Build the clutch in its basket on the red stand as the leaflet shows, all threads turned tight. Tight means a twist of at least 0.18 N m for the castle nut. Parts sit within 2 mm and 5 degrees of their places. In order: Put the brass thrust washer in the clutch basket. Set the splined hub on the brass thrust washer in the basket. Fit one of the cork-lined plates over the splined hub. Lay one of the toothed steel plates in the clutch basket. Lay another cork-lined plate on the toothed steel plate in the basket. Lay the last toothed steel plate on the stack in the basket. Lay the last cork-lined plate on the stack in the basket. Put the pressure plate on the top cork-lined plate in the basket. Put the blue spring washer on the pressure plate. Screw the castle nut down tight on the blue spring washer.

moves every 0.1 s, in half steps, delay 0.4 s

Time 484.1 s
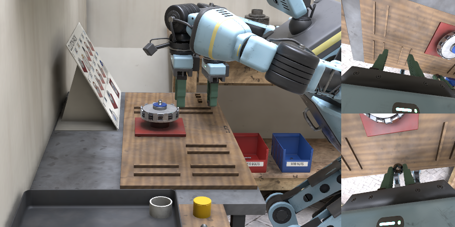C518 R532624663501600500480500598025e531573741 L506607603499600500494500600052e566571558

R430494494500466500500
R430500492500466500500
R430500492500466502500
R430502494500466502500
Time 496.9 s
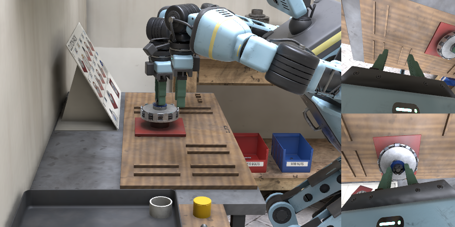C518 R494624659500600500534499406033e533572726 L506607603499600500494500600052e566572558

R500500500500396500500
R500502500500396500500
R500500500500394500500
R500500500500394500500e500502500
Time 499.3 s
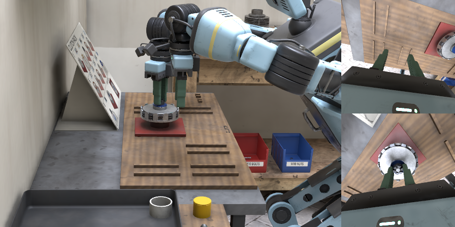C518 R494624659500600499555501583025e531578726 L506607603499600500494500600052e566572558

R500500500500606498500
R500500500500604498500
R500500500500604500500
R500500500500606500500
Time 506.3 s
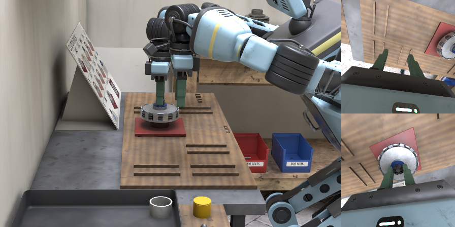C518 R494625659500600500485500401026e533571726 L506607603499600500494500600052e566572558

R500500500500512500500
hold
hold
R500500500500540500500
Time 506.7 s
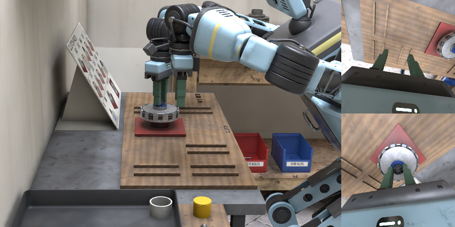C518 R494625659500600499452500412026e534571726 L506607603499600500494500600052e566572558

R500500500500576500500e507484497
R500500500500580500500
R500500500500568500500
R500500500500550500500
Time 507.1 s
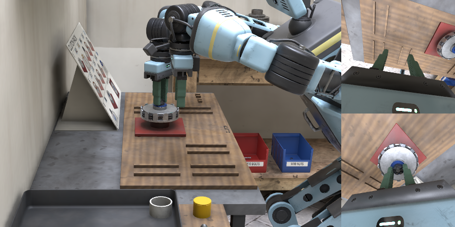C518 R494625659500600499446500416026e534570725 L506607603499600500494500600052e566572558

R500500500500534500500
R500500500500522500500
R500500500500514500500
hold
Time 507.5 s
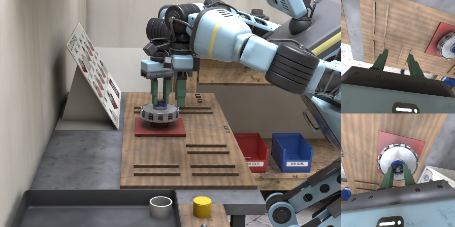C518 R494625659500600499410500457026e535568725 L506607603499600500494500600052e566572558

hold
R500500500500516500500
R500500500500532500500
R500500500500534500500
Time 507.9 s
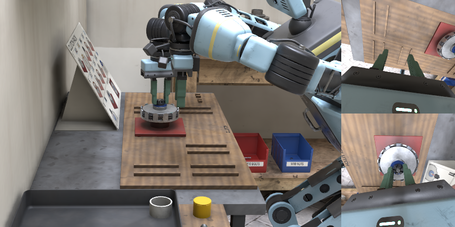C518 R494625659500600499405500470026e535567725 L506607603499600500494500600052e566572558

R500500500500528500500
R500500500500520500500
R500500500500514500500
hold
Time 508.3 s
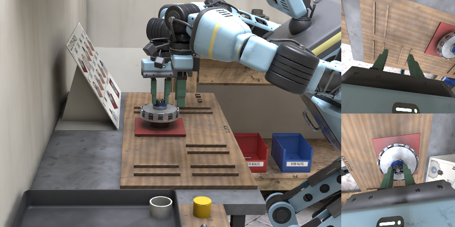C518 R494625659500600499401500484026e535567725 L506607603499600500494500600052e566572558

R500500500500504500500
hold
hold
R500500500500502498514
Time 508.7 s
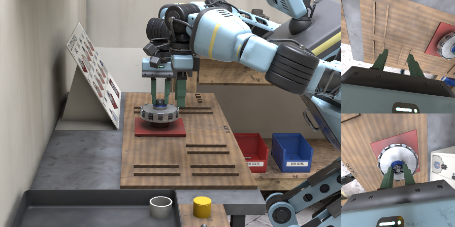C518 R494625659500600499400500497026e535566724 L506607603499600500494500600052e566572558

R500496500
R500484500
R500466500
R501442506
R506428517
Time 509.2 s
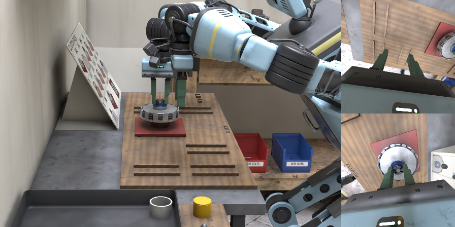C518 R494625659500600500400500498033e535566724 L506607603499600500494500600052e566572558

R510432542
R517448563
R520462582
R523476588
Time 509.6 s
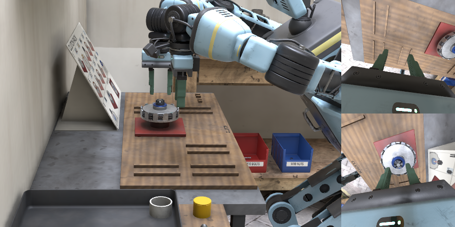C518 R494615660500600500400500498040e537564724 L506607603499600500494500600052e566572558

R523486588
R522488582
R517490563
R512494544
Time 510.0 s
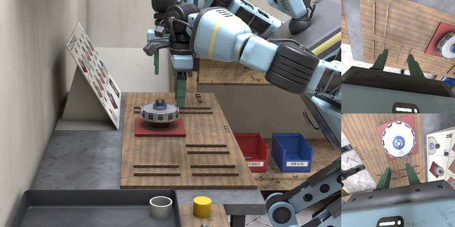C518 R497605674500600499400500498040e538555737 L506607603499600500494500600052e566572558

R507498521500500500500
R501500506
hold
hold
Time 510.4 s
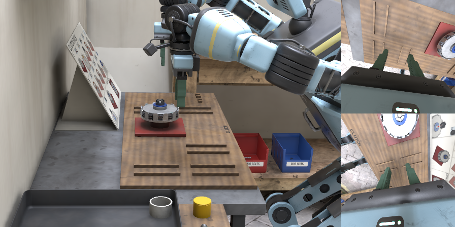C518 R502603690500600499400500498040e541552756 L506607603499600500494500600052e566572558

hold
hold
hold
hold
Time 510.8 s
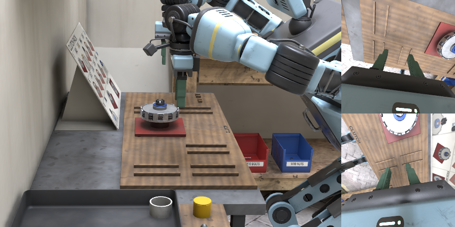C518 R502602692500600499400500498040e542551759 L506607603499600500494500600052e566572558

hold
hold
hold
hold
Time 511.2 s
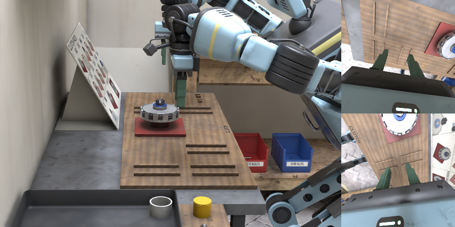C518 R502602692500600499400500498040e542551759 L506607603499600500494500600052e566572558

hold
hold
hold
hold
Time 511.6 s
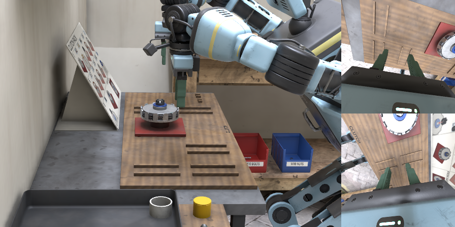C518 R502602692500600499400500498040e542551759 L506607603499600500494500600052e566572558

done
